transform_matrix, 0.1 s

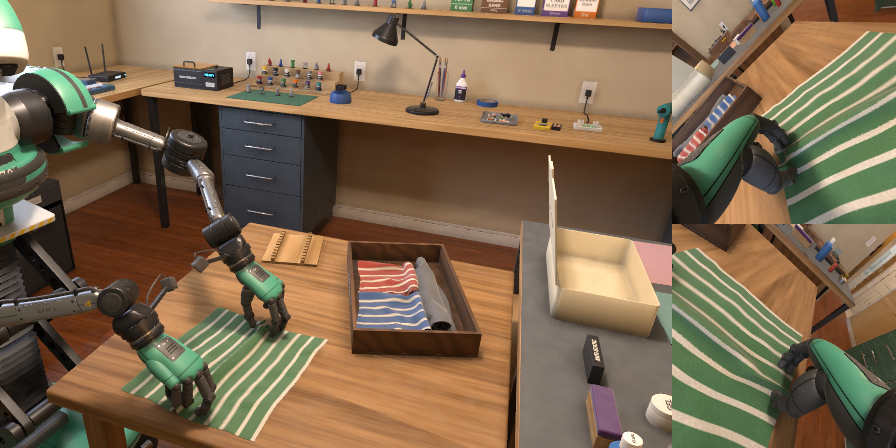R 648 -95 755, 0 0 -100, 100 6 0, 35, tips 15 24 124, 24 75 125, 6 73 125, -10 41 64, -21 40 57. L 646 152 755, 1 -1 -100, -100 -1 -1, 36, tips 15 -23 124, 23 -75 125, 6 -74 125, -10 -40 64, -21 -40 58. Base. Camera 1146 -629 1425, -36 83 -42, 91 42 4
right matrix: -0.062 0.998 0.005 0.648 0.998 0.062 0.002 -0.095 0.002 0.005 -1.000 0.755; gripper: 0.035; thumb: 0.015 0.024 0.124; index: 0.024 0.075 0.125; middle: 0.006 0.073 0.125; ring: -0.010 0.041 0.064; little: -0.021 0.040 0.057
left matrix: 0.007 -1.000 0.007 0.646 -1.000 -0.007 -0.011 0.152 0.011 -0.007 -1.000 0.755; gripper: 0.036; thumb: 0.015 -0.023 0.124; index: 0.023 -0.075 0.125; middle: 0.006 -0.074 0.125; ring: -0.010 -0.040 0.064; little: -0.021 -0.040 0.058
base: 0.000 0.000 0.000

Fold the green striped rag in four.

right matrix: -0.061 0.998 -0.002 0.648 0.998 0.061 0.000 -0.096 0.001 -0.002 -1.000 0.752; gripper: 0.049; thumb: 0.015 0.014 0.124; index: 0.024 0.080 0.125; middle: 0.006 0.080 0.125; ring: -0.010 0.041 0.066; little: -0.021 0.040 0.059
left matrix: 0.007 -1.000 0.002 0.645 -1.000 -0.007 -0.010 0.152 0.010 -0.002 -1.000 0.752; gripper: 0.049; thumb: 0.015 -0.014 0.125; index: 0.023 -0.080 0.125; middle: 0.006 -0.080 0.126; ring: -0.010 -0.040 0.065; little: -0.021 -0.040 0.059
